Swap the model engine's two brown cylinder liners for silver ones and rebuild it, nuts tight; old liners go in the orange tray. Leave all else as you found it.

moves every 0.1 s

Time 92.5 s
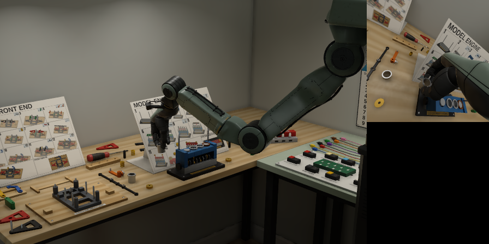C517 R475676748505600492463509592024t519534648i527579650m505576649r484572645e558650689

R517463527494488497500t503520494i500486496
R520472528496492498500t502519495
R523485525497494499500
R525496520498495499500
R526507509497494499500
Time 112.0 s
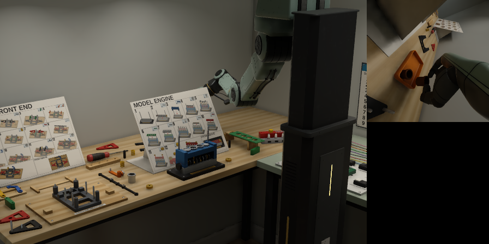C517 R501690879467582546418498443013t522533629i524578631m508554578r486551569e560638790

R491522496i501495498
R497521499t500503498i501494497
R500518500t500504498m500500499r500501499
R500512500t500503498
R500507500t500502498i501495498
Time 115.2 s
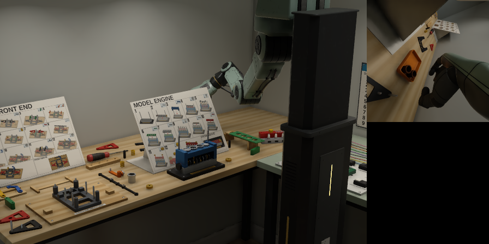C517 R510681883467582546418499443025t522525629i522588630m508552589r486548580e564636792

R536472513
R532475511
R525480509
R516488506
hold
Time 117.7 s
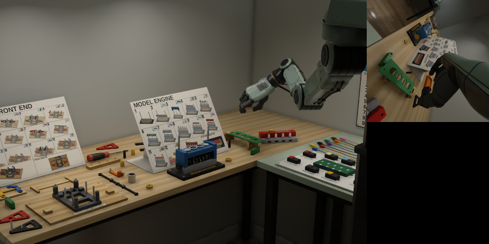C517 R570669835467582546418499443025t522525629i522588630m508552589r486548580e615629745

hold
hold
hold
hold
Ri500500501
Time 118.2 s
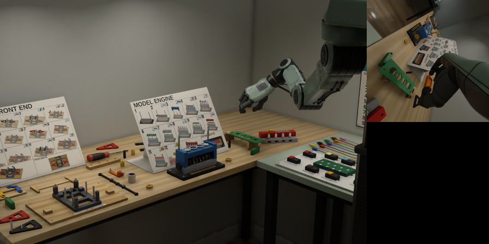C517 R569669836467583546418499443025t522525629i522588630m508552589r486548580e615629745

Rt500498504i499504507m500500505r500500501
Rt500488515i500515517m499502524r500499515
Rt500474519i502529518m498526549r499509544
Rt500468513i504530510m497564552r497553562
Rt499476504i505519501m499562533r498572547
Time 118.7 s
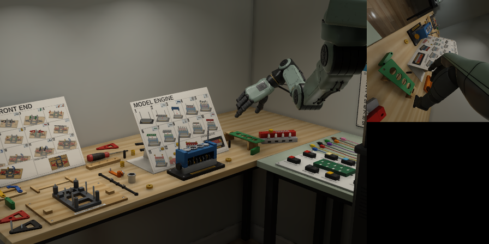C517 R569669836467583546418499443093t522496649i524621650m505594647r484576639e615629745

Rt497488500m500544511
Rt497495499m500520500r500528501
Ri501501500r500514499
R499500498t500502501i500495501m500499499r500500499
R494498490499504501500t500506501i500491501m500493500r500493499
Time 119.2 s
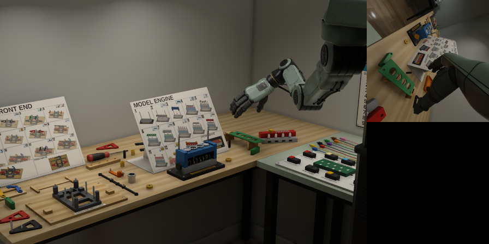C517 R569669835467583546417499444114t519489648i527621650m505623650r484620646e614630745

R488496481497508501500t500509501i500489501m500489500r500490499
R483495474497509501500t500511501i500490500m500489500r500491500
R480494471497510501500t500508500i500490500m500489500r500491500
R480494469496511502500t500506499i500490500m500489500r500489500
R477494466495513503500t500504498i500490500m500489500r500489500
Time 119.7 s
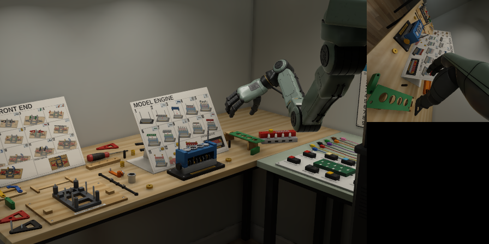C517 R559666820475585546408493462083t519502649i527604650m505605650r484604645e610646732

R473493462494515502500t500506500i500489500m500489500r500489500
R469492458494515502500t500509500i500489500m500490500r500489500
R466492457494516503500t500510500i500489500m500490500r500489500
R465493457494517503500t500510500i500495500m500495500r500495500
R464493457494517503500t500510500i500495500m500495500r500496500
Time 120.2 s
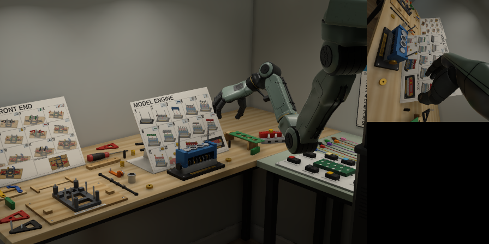C517 R542662797485589543401487494056t520515649i527590650m505591650r484589645e603660713

R463493458494517502500t500510500m500496500
R462494460494517502500t500501500i500496500m500498500
R461494460494517503500t500505499i500495499m500497499
R460494461494517503500t500502500i501500500m500499500
R459495462494517503500t500502500i500501500
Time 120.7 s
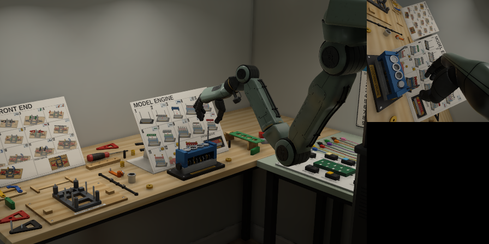C517 R521659775495593536406483529044t520523649i527585650m505587650r484588645e592666698

R458497464494517502500t500506500i500499500m500499500
R457500465494517502500t500502500i500501500m500501500
R457503467494517503500m500501500
R457507469494517503500m500501500
R456510471494517503500
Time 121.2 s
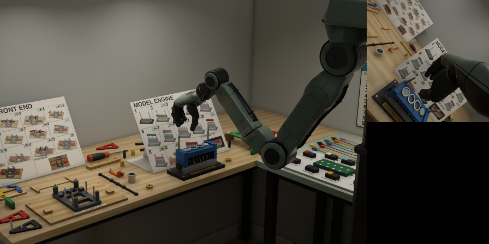C517 R497661756501597525422485560042t520525649i527587650m505588650r484588645e578664689

R456514473494518503500
R456517475494518503500
R457520476494517502500
R457522478494517502500
R458524480495518503500
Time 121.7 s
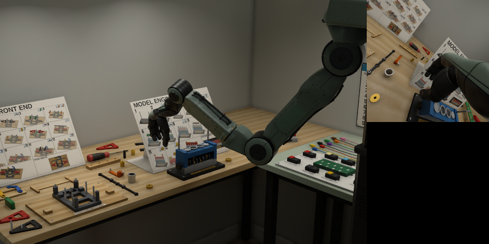C517 R475670743504599514445490583043t520525649i527587650m505588650r484588645e563657683

R459526482495517503500
R462526484495515503500
R468523488495513503500
R472522490496512503500
R474521491496511502500
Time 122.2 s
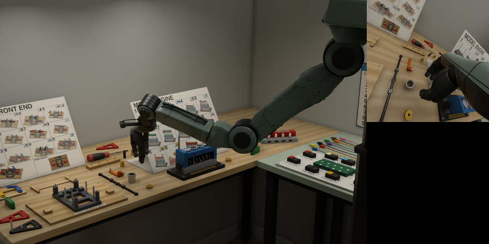C517 R454685734502600503473497596043t520525649i527587650m505588650r484588645e548646680

R476520492496510502500
R480516494497509502500
R489509497
R497502500
hold
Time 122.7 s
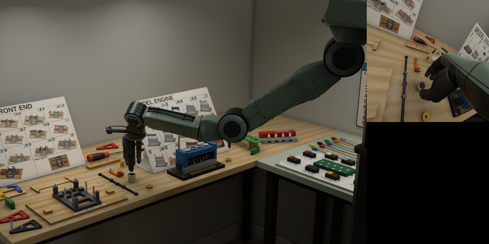C517 R447691732501600500483500598043t520525649i527587650m505588650r484588645e539636680

hold
hold
hold
hold
R501501500
R502510502
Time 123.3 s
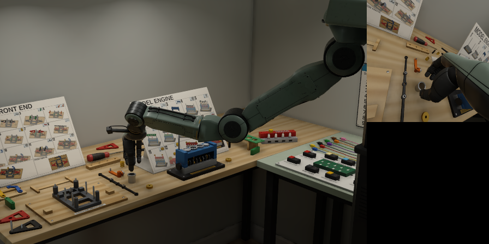C517 R447691732500600500483500598043t520525649i527587650m505588650r484588645e540637680

R502519504
R501520503
R501516501
R501512500
R500508500
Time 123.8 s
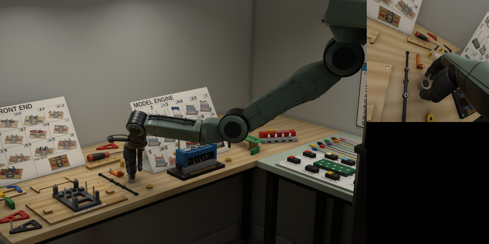C517 R448699733500600500483500598043t520525649i527587650m505588650r484588645e540637681

R500504500
R500501500
hold
hold
Rt500504500i500496500m500497500r500497500
Rt500507500i500493500m500493500r500493500
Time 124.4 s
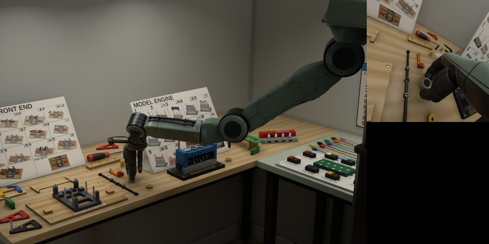C517 R448701733500600500483500598041t520526649i527586650m505587650r484587645e540637681

Rt500510500i500490500m500490500r500490500
Rt500511500i500489500m500489500r500489500
Rt500504500i500494500m500495500r500495500
Rt500498499i500500499r500495500
Rt501509497i500494498m500499499r500496500
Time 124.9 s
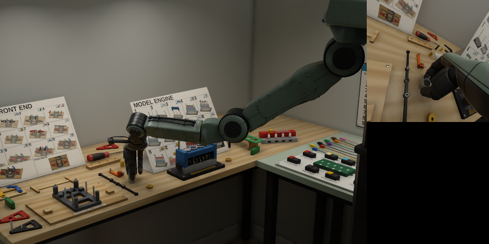C517 R448701733500600500483500598026t519532649i528578651m505577650r484575645e540637681

Rt502518495i499490497m500497498
Rt502524493i499486496m500495498
Rt502522494
Ri499485496m500494498
hold
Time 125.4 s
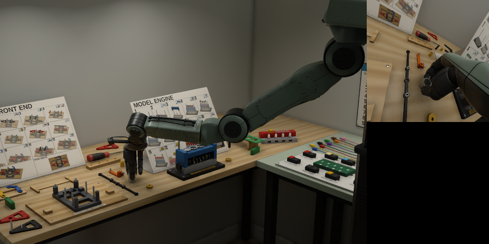C517 R448701733500600500483500598023t519535648i527578650m505577650r484571645e540637681

hold
hold
R500491500
R500481500
R501475502499498500500
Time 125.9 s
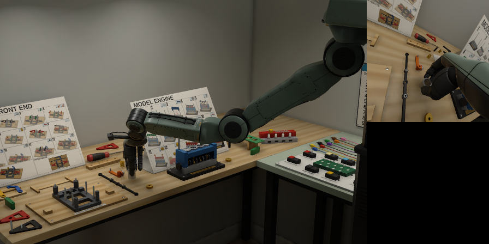C517 R447697733500600500483500598023t519535648i527578651m505577650r484571645e540637681

R503473505499495500500
R509472511498491500500
R516472516497487499500
R522470521496485499500
R527467524496484500500
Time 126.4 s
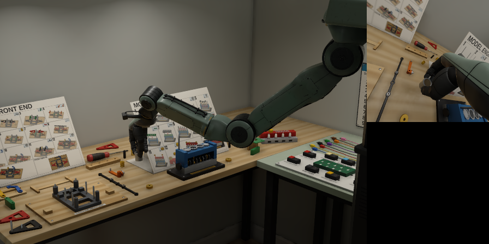C517 R454681740501600496464504593023t519535648i527578651m505577650r484571645e547643686

R531467527496482500500
R533468528496482499500
R534472527496482499500
R535476526495482500500
R537482525495482499500
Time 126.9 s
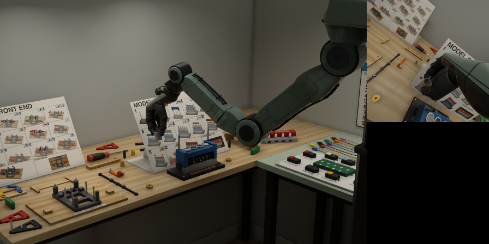C517 R474664755504599489432511573023t519535648i527578651m505577650r484571645e557647699

R538488524496482499500t501520494
R538494523496482499500
R539499521495482499500
R541504519495482500500
R542508518495483500500
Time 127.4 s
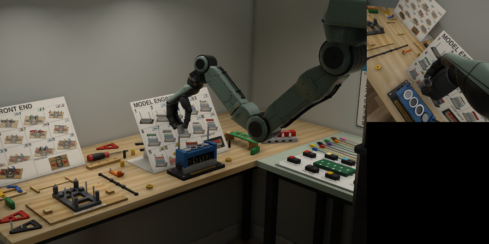C517 R494662765508598485413515547023t519535648i527578651m505577650r484571645e568647711

R542512517495483499500
R542515516496482499500
R537516514496485499500
R530514510497488499500
R519509506498493500500
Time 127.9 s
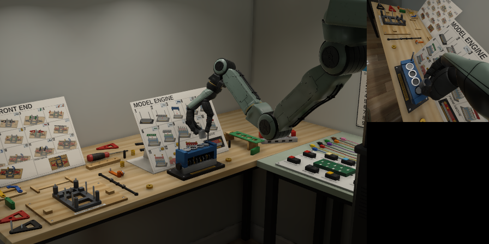C517 R516670773515597481403518517023t519535648i527578651m505577650r484571645e579648718

R507504502499497500500
hold
hold
hold
hold
hold
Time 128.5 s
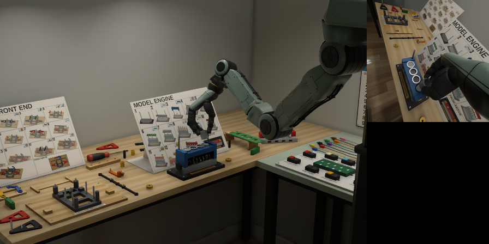C517 R517671773515597481403518516023t519535648i527578651m505577650r484571645e580648719

R501509500499501500500
R501518500498501500500
R503514499
R504504497
R504500495503500502500
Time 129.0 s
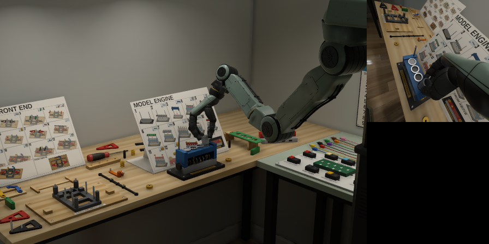C517 R518676773515597479403518516023t519535648i527578651m505577650r484571645e582650718

R505500493505500504500
R505501493507500506500
R504501495509500507500
R502501498506500505500
R500502500
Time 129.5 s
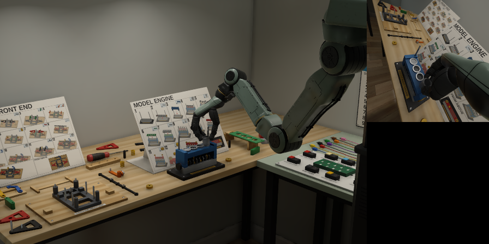C517 R520676770505600492402506518023t519535648i527578651m505577650r484571645e587658710

R498503503498500498500
R497503504497500497500
R497502503
R498502502
R500501500503500503500
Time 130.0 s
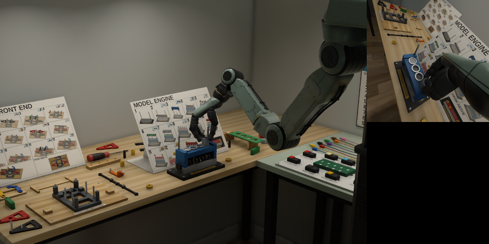C517 R519677772507599489402509518023t519535648i527578651m505577650r484571645e586656712

R502501497506500505500
R503502496507500506500t502519495i500484495m501493497
R504502496506500505500
R503502497504500503500
hold
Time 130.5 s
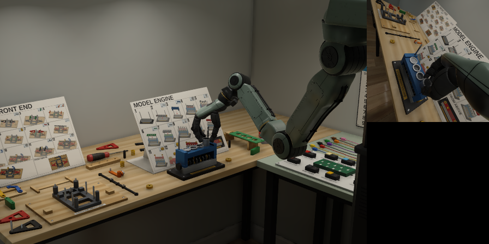C517 R520678770499600500402499518023t519534649i528577650m505576649r484571645e590662705

R500501500
hold
hold
hold
R500502500
R500505500
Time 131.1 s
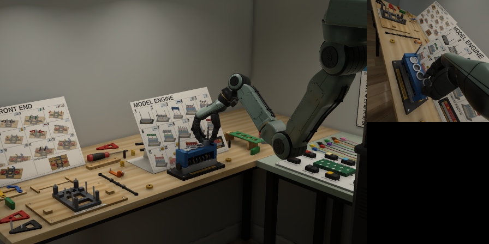C517 R520679770499600500402499518023t519534649i528577650m505576649r484571645e591662705

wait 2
Rt503521494
hold
Rt502516496i499489497m500495499
Rt501505499i500496499m500498500
Rt500499500i500501500m500501500
